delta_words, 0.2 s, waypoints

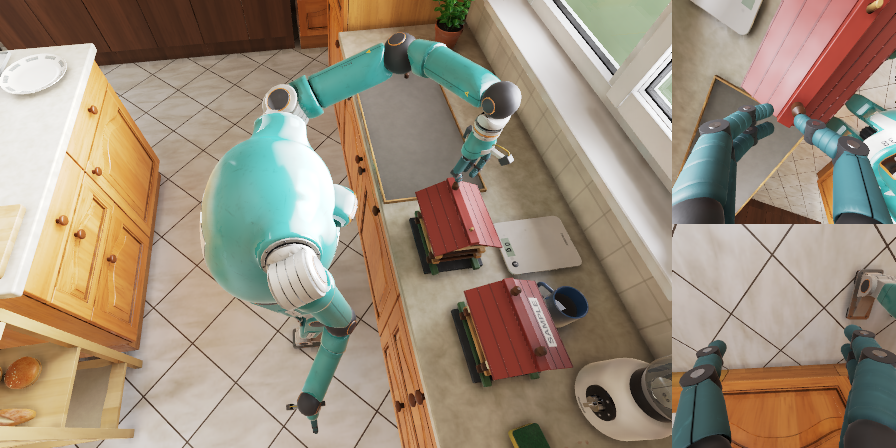R -84 1452 79, 0 100 1, -13 0 99, 126, tips 0 -75 146, 12 74 147, -12 74 147. L 327 732 573, 0 100 0, -79 0 -61, 22, tips 0 20 145, 12 -19 147, -12 -18 146. Base. Camera 1866, 0 86 50, 100 0 0

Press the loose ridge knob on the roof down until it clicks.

R right 0i500500500m500500500 L right 1 down 5 away 1 tipaway 0 open 1t500500500i500500499m500500500
